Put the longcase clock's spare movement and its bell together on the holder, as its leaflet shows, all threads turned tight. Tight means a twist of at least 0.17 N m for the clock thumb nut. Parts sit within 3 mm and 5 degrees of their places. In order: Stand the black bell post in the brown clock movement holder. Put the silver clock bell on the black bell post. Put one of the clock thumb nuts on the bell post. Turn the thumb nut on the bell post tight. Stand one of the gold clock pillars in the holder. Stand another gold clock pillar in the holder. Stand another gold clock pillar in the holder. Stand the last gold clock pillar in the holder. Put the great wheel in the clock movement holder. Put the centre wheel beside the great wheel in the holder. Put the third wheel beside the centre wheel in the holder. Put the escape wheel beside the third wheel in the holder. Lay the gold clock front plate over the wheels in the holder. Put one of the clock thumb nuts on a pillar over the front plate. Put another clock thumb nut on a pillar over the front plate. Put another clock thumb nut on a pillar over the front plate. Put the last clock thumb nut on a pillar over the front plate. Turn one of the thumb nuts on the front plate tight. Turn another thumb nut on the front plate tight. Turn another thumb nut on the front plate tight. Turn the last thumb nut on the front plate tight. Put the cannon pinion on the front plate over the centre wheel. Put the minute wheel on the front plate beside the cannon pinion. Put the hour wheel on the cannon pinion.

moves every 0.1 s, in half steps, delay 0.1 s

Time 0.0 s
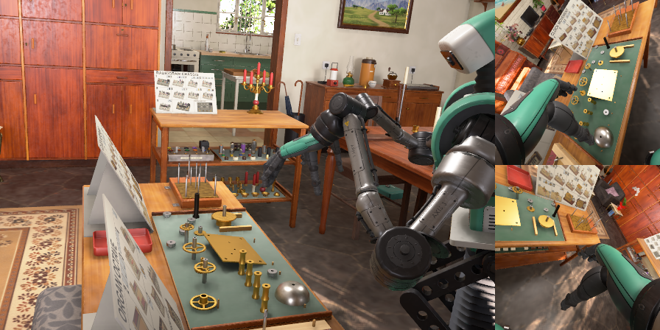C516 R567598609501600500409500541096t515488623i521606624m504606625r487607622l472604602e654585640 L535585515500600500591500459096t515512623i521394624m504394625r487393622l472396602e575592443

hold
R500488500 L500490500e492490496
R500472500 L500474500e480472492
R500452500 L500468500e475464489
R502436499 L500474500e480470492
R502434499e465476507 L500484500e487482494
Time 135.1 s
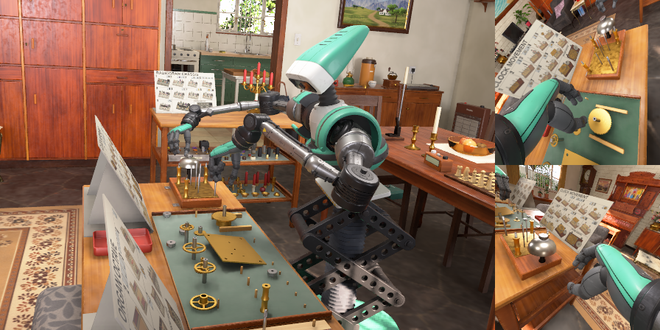C516 R445625717513585449437468429036t515521624i524572625m507572626r490541566l479540559e531578776 L494612592500600502586501449031t515476625i524430626m507430626r490460566l479461559e581583531

L523502410e593344507
L521502403e581378522
L524506395500498500500e568418526
L527504390
L528504388500498500500
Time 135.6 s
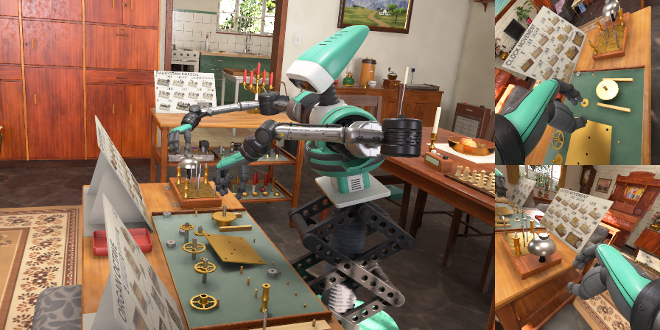C516 R445625717513585449437468430036t515521624i524572625m507572626r490541566l479540559e531577776 L500612567500600501587501450031t515476625i524430626m507430626r490460566l479461559e601555536

L529506389499498498500
L527506390
L527506390
L527506390499498498500
L527504390
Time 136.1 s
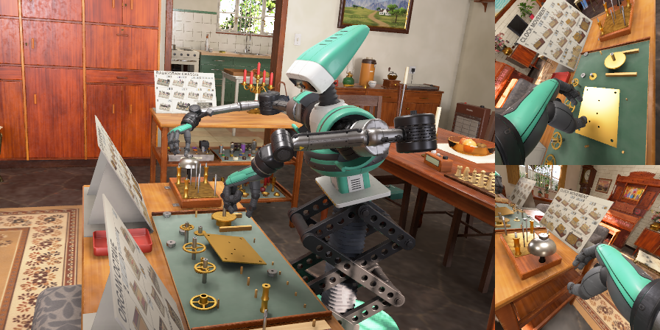C516 R445625717513585449437468429036t515521624i524572625m507572626r490541566l479540559e531577775 L508614538500600502587501451031t515476625i524430626m507430626r490460566l479461559e608554538

L527504390
L527506390498498501500
L528508392
L528508392
L527510390499498498500
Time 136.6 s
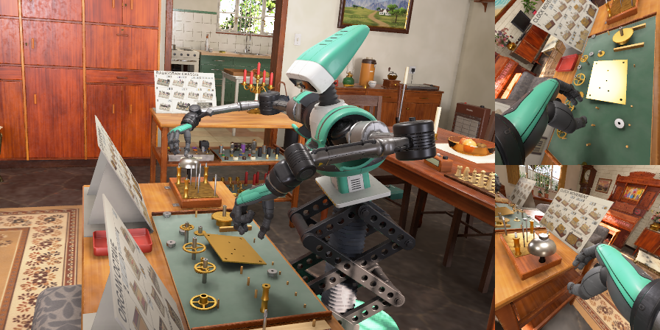C516 R445625717513585449437468429036t515521624i524572625m507572626r490541566l479540559e531577775 L514615512500600501588501452031t515476625i524430626m507430626r490460566l479461559e607558536

L528514392
L526520394497498499500
L524524406
L518532427
L513536449499498498500
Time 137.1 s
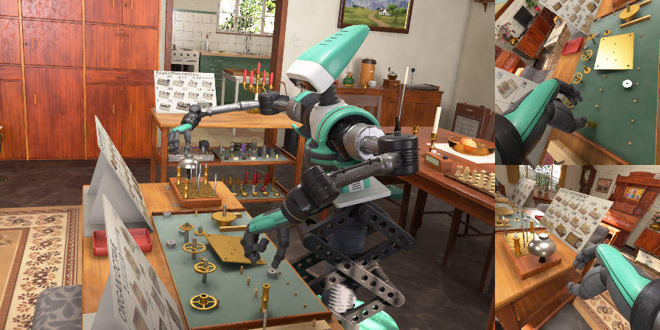C516 R445625717513585449437468429036t515521624i524572625m507572626r490541566l479540559e531577775 L521620486500600501588501453031t515476625i524430626m507430626r490460566l479461559e597566532

L506534473
L501524491
L500512500
hold
L500500500
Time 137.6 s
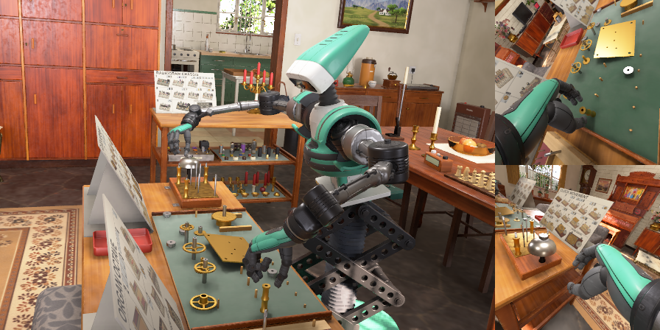C516 R445625717513585449437468429036t515521624i524572625m507572626r490541566l479540559e531577775 L522626481500600501589500454031t515476625i524430626m507430626r490460566l479461559e592571531

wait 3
L500514500
L500528500
L500532500
L500524500
L500520500
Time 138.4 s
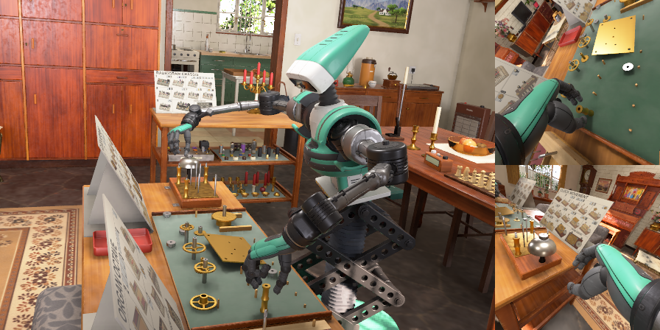C516 R445625717513585449437468429036t515521624i524572625m507572626r490541566l479540559e531577775 L522631481501600501589500454031t515476625i524430626m507430626r490460566l479461559e591572531

L500516500
hold
L500502500
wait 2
Lt500494500i500507500m500506500
hold
